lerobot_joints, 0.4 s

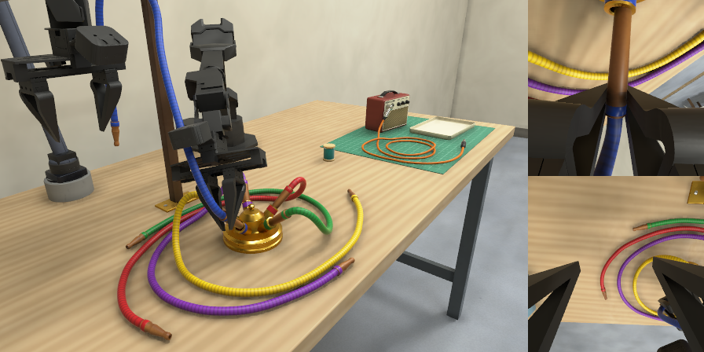R joints 52 23 57 1 103 52, 338 -109 234, -4 -2 -100, 0 100 -2, 66. L joints 47 42 59 -4 45 -18, 508 -2 83, 41 -37 -83, 87 43 24, 10. Camera 880 -373 378, -57 72 -39, 79 61 -4
{"right_j1.pos": 51.9, "right_j2.pos": 22.7, "right_j3.pos": 56.6, "right_j4.pos": 1.2, "right_j5.pos": 103.4, "right_j6.pos": 52.0, "right_grip.pos": 100, "left_j1.pos": 47.4, "left_j2.pos": 42.0, "left_j3.pos": 59.4, "left_j4.pos": -4.3, "left_j5.pos": 45.3, "left_j6.pos": -17.9, "left_grip.pos": 16}

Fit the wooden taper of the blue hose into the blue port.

{"right_j1.pos": 51.9, "right_j2.pos": 22.7, "right_j3.pos": 56.6, "right_j4.pos": 1.2, "right_j5.pos": 103.4, "right_j6.pos": 52.0, "right_grip.pos": 100, "left_j1.pos": 47.9, "left_j2.pos": 44.3, "left_j3.pos": 55.2, "left_j4.pos": -4.9, "left_j5.pos": 48.5, "left_j6.pos": -16.9, "left_grip.pos": 9}
